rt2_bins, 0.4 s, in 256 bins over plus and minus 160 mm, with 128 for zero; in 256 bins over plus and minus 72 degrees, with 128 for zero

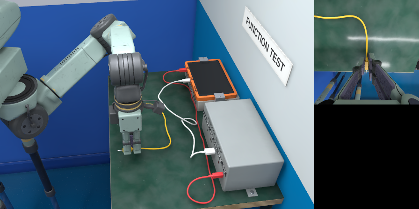R 570 -96 48, 0 0 -100, 25 -97 0, 9. Base. Camera 698 -650 685, -8 75 -66, 99 10 0

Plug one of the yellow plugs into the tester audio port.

0 157 151 163 128 128 56 255 128 128 128
